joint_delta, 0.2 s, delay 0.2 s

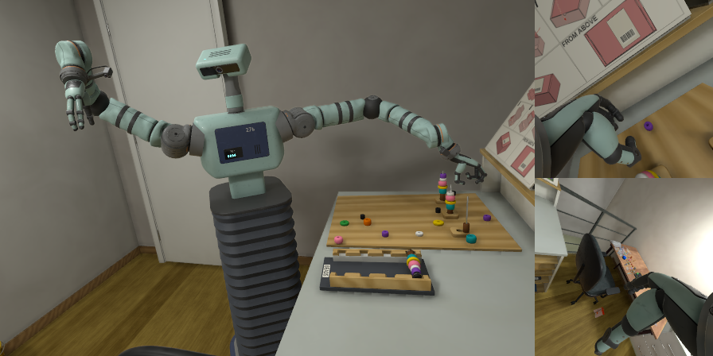R joints 40 126 -9 101 149 -92 43, 340 -421 513, 0 0 -100, 100 0 0, 81, tips 13 -10 103, 18 89 104, 3 90 105. L joints -14 95 -9 80 78 -52 92, 348 719 133, 18 -6 -98, -33 -94 0, 18, tips 14 -18 91, 14 -61 92, 5 -36 63. Torso joints 399. Base. Camera 1279 -112 565, -95 15 -29, 19 97 -13

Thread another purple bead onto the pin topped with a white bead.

L738371382372435344426499t500500500i500501500m500500499 B500500500
